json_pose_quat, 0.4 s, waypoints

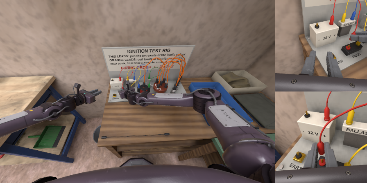R 651 85 106, 82 39 -43, 43 -90 0, 13. L 594 258 147, 79 -45 -42, -50 -87 -1, 22. Base. Head -3 48. Camera 135 -2 644, 66 -4 -75, -6 -100 0
{"right": {"position": [0.651, 0.085, 0.106], "rotation": [0.118, -0.824, -0.186, -0.522], "gripper": 0.013}, "left": {"position": [0.594, 0.258, 0.147], "rotation": [0.135, 0.815, -0.218, 0.519], "gripper": 0.022}, "base": [0.000, 0.000, 0.000], "head": [-0.058, 0.839]}

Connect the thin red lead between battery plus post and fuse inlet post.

{"right": {"position": [0.649, 0.085, 0.096], "gripper": 0.000}, "left": {"position": [0.594, 0.258, 0.148]}}
